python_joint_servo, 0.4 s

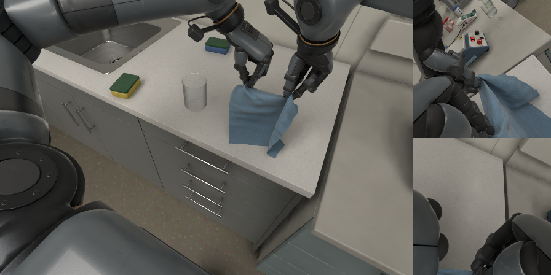R joints 105 35 -86 76 -89 84 -91, 552 68 159, -25 17 -96, 87 -40 -29, 0, tips 18 46 120, 24 54 123, 6 53 123, -14 43 57. L joints 68 82 -54 115 114 -59 -35, 548 166 160, 11 0 -99, -20 98 -2, 0, tips 16 -40 124, 24 -52 125, 6 -45 123, -14 -43 56. Torso joints 653. Camera 116 38 490, 53 31 -79, 50 -87 0
right.servo_j([1.840, 0.610, -1.493, 1.333, -1.557, 1.463, -1.588])
right.gripper.move(0.000)
right.move_thumb(0.018, 0.046, 0.120)
right.move_index(0.024, 0.054, 0.123)
right.move_middle(0.006, 0.053, 0.123)
right.move_ring(-0.014, 0.043, 0.057)
left.servo_j([1.183, 1.427, -0.947, 2.003, 1.998, -1.034, -0.608])
left.gripper.move(0.000)
left.move_thumb(0.016, -0.040, 0.124)
left.move_index(0.024, -0.052, 0.125)
left.move_middle(0.006, -0.045, 0.123)
left.move_ring(-0.014, -0.043, 0.056)
torso.move(0.653)

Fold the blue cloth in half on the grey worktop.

right.servo_j([1.863, 0.659, -1.447, 1.340, -1.472, 1.544, -1.537])
right.move_thumb(0.020, 0.062, 0.113)
right.move_index(0.023, 0.044, 0.119)
right.move_middle(0.006, 0.044, 0.118)
right.move_ring(-0.013, 0.043, 0.057)
left.servo_j([1.245, 1.442, -0.882, 2.006, 2.070, -1.131, -0.562])
left.move_thumb(0.021, -0.069, 0.110)
left.move_index(0.023, -0.035, 0.118)
left.move_middle(0.006, -0.035, 0.117)
left.move_ring(-0.013, -0.043, 0.056)
